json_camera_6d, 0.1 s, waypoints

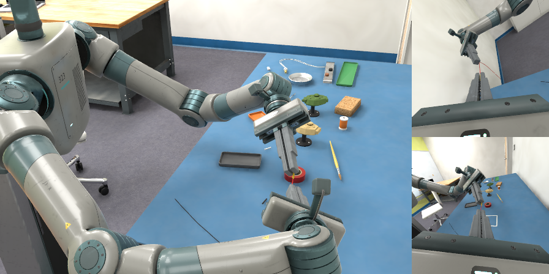R 176 112 870, 10 -22 97, 93 37 -1, 1. L 187 68 957, 4 75 -66, -79 43 45, 3. Base. Camera 787, -5 -86 -51
{"right": {"position": [0.176, 0.112, 0.870], "rotation": [0.359, -0.902, -0.241, 0.928, 0.371, -0.006], "gripper": 0.001}, "left": {"position": [0.187, 0.068, 0.957], "rotation": [-0.618, -0.502, -0.605, -0.785, 0.431, 0.445], "gripper": 0.003}, "base": [0.000, 0.000, 0.000]}

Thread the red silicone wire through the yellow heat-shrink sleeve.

{"right": {"position": [0.179, 0.108, 0.878], "rotation": [0.360, -0.903, -0.234, 0.929, 0.370, -0.002], "gripper": 0.005}, "left": {"position": [0.186, 0.068, 0.957], "rotation": [-0.614, -0.505, -0.607, -0.789, 0.424, 0.445], "gripper": 0.005}, "base": [0.000, 0.000, 0.000]}
